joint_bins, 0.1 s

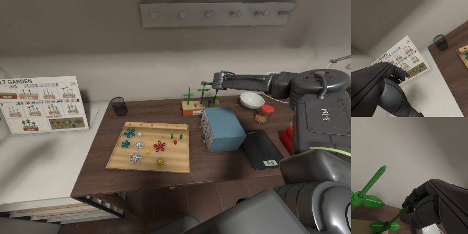R joints 102 58 -123 82 36 -59 96, 637 -488 173, 24 -25 -94, 66 -66 35, 7, tips 13 29 104, 20 49 105, 6 48 105, -8 36 49, -19 35 44. L joints 155 77 -133 119 88 -74 40, 459 336 353, 0 0 -100, -100 0 0, 81, tips 13 10 103, 18 -89 104, 3 -90 105, -11 -90 102, -24 -88 86. Torso joints 671. Base. Head -21 46. Camera 129 -29 593, 65 -25 -72, -35 -93 0

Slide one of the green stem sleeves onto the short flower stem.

128 127 129 123 136 130 121 0 128 128 128 128 128 128 128 128 128 128 128 128 128 128 128 128 128 128 128 128 128 128 255 128 128 128 128 128 128 128 128 128 128 128 128 128 128 128 128 128 128 128 128 128
